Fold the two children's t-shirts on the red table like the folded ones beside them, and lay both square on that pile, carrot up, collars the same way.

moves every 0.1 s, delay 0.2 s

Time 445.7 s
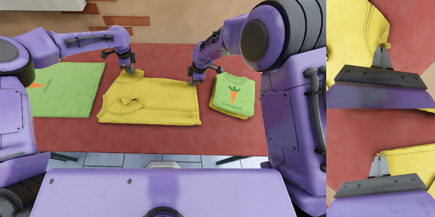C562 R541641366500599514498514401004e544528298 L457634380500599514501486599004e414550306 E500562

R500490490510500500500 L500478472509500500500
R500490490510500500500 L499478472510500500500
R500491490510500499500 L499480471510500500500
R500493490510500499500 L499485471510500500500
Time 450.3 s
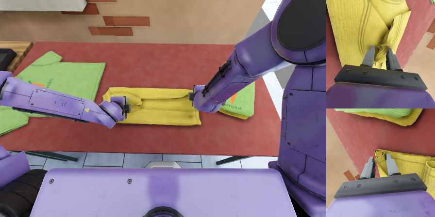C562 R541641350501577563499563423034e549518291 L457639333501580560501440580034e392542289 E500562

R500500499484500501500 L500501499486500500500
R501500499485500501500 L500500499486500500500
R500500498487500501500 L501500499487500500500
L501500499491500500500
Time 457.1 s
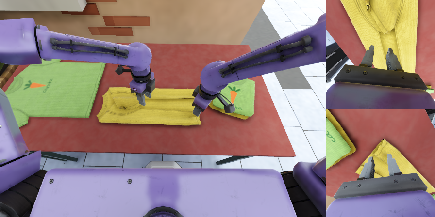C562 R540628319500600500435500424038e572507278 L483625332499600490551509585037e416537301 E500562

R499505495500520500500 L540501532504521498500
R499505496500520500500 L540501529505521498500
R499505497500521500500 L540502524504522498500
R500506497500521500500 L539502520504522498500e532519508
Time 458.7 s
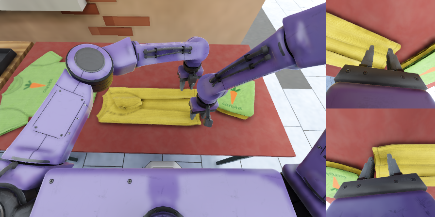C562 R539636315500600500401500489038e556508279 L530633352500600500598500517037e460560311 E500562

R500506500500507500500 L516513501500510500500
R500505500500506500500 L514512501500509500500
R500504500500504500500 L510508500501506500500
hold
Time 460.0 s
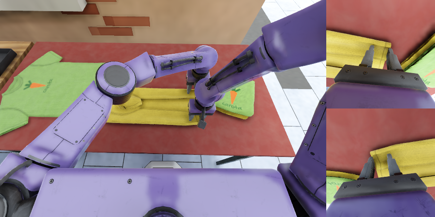C562 R538642315500600500400500501038e552510282 L539642352500600500600500499037e471568307 E500562

R500509500 L500510499
R500506499 L500507499
L500504499
R500503500 L500503500
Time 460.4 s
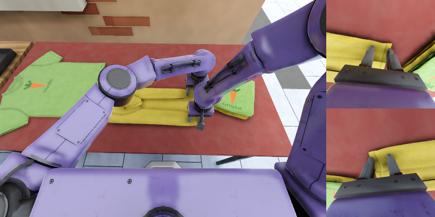C562 R538645315500600500400500502038e551513286 L539645353501600500600499499038e471571307 E500562

hold
hold
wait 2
R500502500500500500493 L500503500500500500493
hold
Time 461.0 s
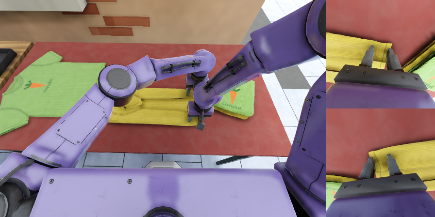C562 R538645316500600500400500502038e551513286 L539645353501600500600499499038e471571307 E500562

L500503500500500500493
R500503500499500500493
L500503500499500500493
R500502500500500500493
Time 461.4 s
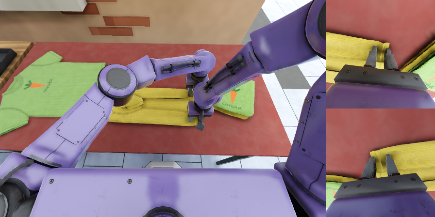C562 R538645316500600500400500502031e551513286 L539645353501600500600499498024e471571308 E500562

L500503500499500501493
R501503500500500500493
L500503500500500500496
R501502500499500500496 L500503500500500500500
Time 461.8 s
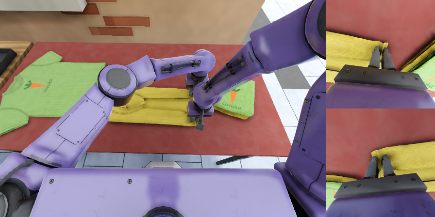C562 R538645316500600500400500502018e551513286 L539645353501600500600499498012e471571307 E500562

L499503500500500500497
R500502500500500500497
hold
R500503500 L500503500
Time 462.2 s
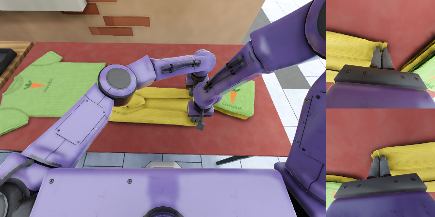C562 R538645315500600500400500501006e551513286 L539645352501600500600499498007e471571307 E500562

hold
R501502500499500500497
hold
hold
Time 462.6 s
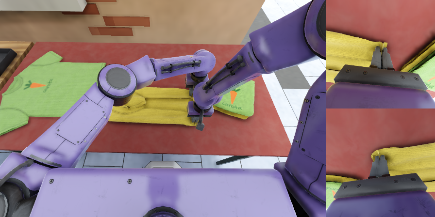C562 R538645316500600500400500501002e551513286 L539645353501600500600499499007e471570307 E500562

R500503500500500500504
hold
hold
hold
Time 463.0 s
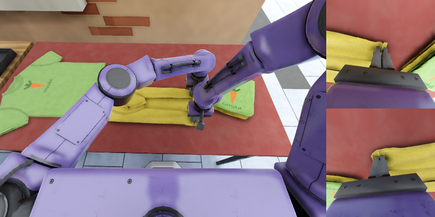C562 R538645315500600500400500502003e551513286 L539645352501600500600499498007e471570307 E500562

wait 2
R501498501500501500540
R502494501500501500540
R502490502499501500540
R503488503499500500518
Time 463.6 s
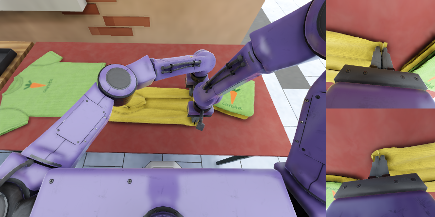C562 R538645315500600500400500502003e551513286 L539645353501600500600500499007e471570307 E500562

R503490504
R503494504
R502497503
hold
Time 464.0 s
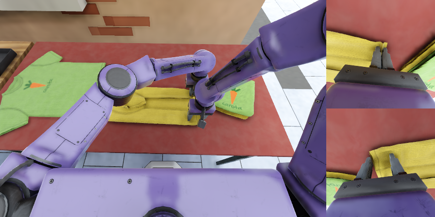C562 R539642316500600499400500502050e553511284 L539645352500600500600500498007e471570307 E500562

hold
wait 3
R499503501
R497508502501500500500
R496513503
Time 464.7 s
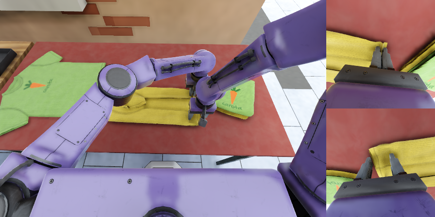C562 R539641317500600499400500502050e554511283 L539645352500600500600500498007e471570307 E500562

R497514502
R499513501
R500510501
R500507501
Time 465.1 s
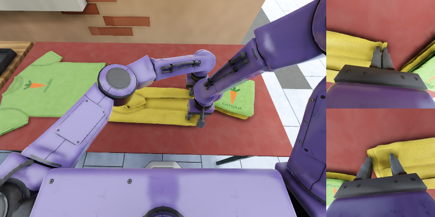C562 R538644317500600500400500502050e552513286 L539645352500600500600500499007e471570307 E500562

R500505501
R500504501
R500503501
hold
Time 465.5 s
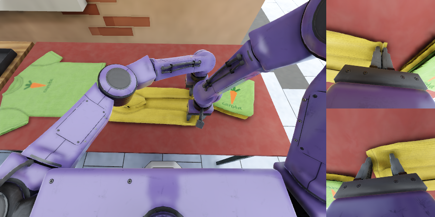C562 R538646318500600501400500502050e551514287 L539645353500600500600500499007e471571308 E500562

hold
R500503501500500500493
hold
R500503500500500500493
hold
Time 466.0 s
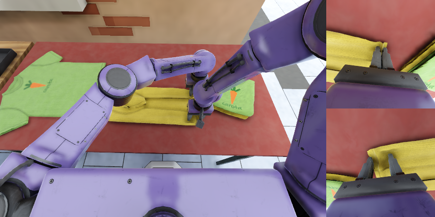C562 R538645318500600501400500502044e551514287 L539645353500600500600500499007e471570308 E500562

R500503500500500501493
hold
R501502500499500500493
hold
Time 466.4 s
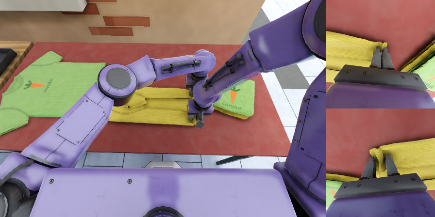C562 R538645318500600501400500502030e551514287 L539645352500600500600500498007e471570308 E500562

R501503500499500500493
hold
R501503500500500500493
hold
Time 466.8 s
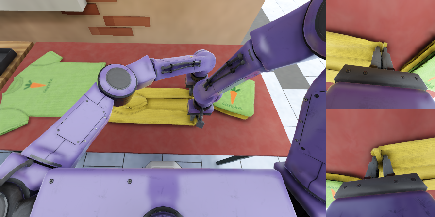C562 R538645318500600500400500502018e552514287 L539645352501600500600499498007e471570307 E500562

R500503500500500500496
hold
R501503500500500500497
hold
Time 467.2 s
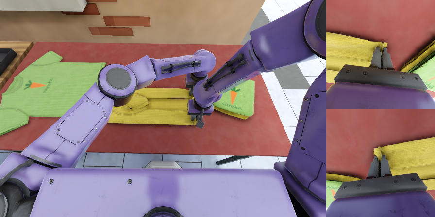C562 R538645318500600501400500502009e552514287 L539645352501600500600499498007e471570308 E500562

R501503500500499500497
R501503500499499500504
hold
hold
hold
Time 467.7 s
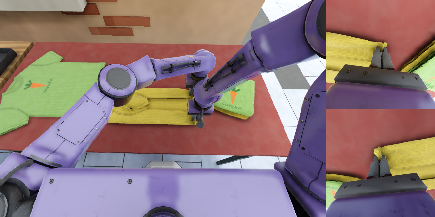C562 R538645318499600501400499502008e552514287 L539645352501600500600499498007e471570308 E500562

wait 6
R501498500500500498500 L501498500499500499500
R502492500500500496500 L502493500499500497500
R503487500500500495500 L504487500500500496500
R503482499500500495500 L505482500500500495500
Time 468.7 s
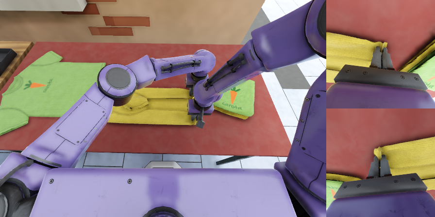C562 R538645317500600500400500502008e552513286 L539645352501600500600499498007e471570307 E500562

R504479499499500494500 L506479500500500495500
R505477499499500493500 L507477500500500494500
R506476500499500493500 L508476500500500494500
R507475500500500493500e497489479 L508475500500500493500
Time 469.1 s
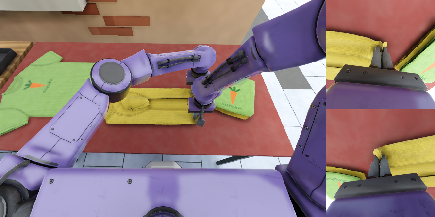C562 R539639317506600500400506502008e549510281 L541639352506600500600494498007e468567308 E500562

R508473499500500492500e502489480 L509474500499500492500
R509472499500500491500e504490481 L510472499499501492500
R510472499499500490500e506491482 L512472500499500491500
R510472500499500490500e507492484 L512471500500500490500
